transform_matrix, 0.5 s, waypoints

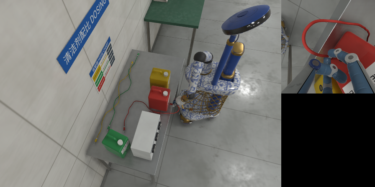R 260 432 853, 50 1 -86, 86 1 50, 16, tips 0 28 101, 10 2 146, -9 3 146. Base. Camera 168 1367 2559, 22 -48 -85, -95 -30 -8
matrix: -0.016 0.863 0.504 0.260 1.000 0.014 0.007 0.432 -0.001 0.504 -0.864 0.853; gripper: 0.016; thumb: 0.000 0.028 0.101; index: 0.010 0.002 0.146; middle: -0.009 0.003 0.146
base: 0.000 0.000 0.000

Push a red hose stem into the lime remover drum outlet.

matrix: -0.016 0.864 0.503 0.279 1.000 0.014 0.007 0.432 -0.001 0.503 -0.864 0.857; gripper: 0.003; thumb: 0.000 0.029 0.102; index: -0.006 -0.002 0.138; middle: 0.005 -0.001 0.138
base: 0.000 0.000 0.001
